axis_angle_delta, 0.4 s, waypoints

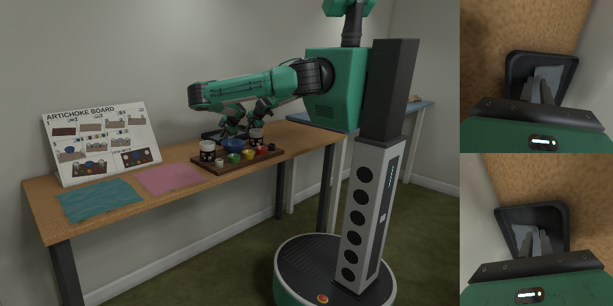R 655 -30 30, 57 -1 -82, -82 1 -57, 16. L 653 166 29, 58 1 -82, 82 0 58, 16. Base. Camera -587 1143 523, 72 -60 -35, -64 -77 -1

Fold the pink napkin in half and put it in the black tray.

right position: -6.1 0.2 12.1
left position: -6.2 -0.1 12.1; rotation: -0.94 -0.21 -0.28 0.1
base: 0.0 0.0 0.0
